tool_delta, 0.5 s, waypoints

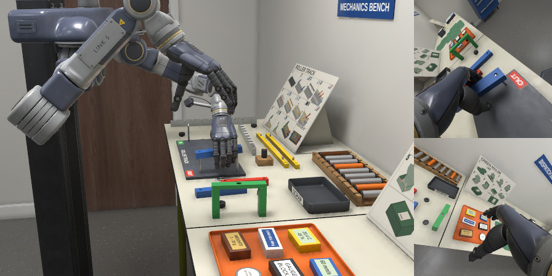R -12 203 943, 0 100 0, 99 0 -12, 96, tips 15 -12 123, 21 106 124, 4 106 125, -13 107 122, -28 104 102. L 28 464 1351, -1 100 -1, -5 0 100, 42, tips 15 -18 124, 21 -75 125, 4 -75 125, -12 -76 122, -28 -77 110. Base. Camera 511, 0 28 96, 100 2 0

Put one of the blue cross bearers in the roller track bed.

R500500500500500500500 L499501461500500499499t500500500i500500500m500500500r500500500l500500500
